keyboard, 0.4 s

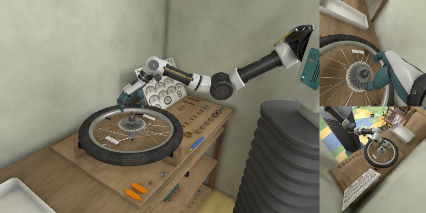R -109 487 947, -2 100 0, -93 -2 -38, 84, tips 16 -3 124, 24 97 125, 6 97 125, -10 40 66, -21 39 60. Base. Camera 1477, 2 45 89, 100 -4 0

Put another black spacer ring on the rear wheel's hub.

B 0 0 -1.0
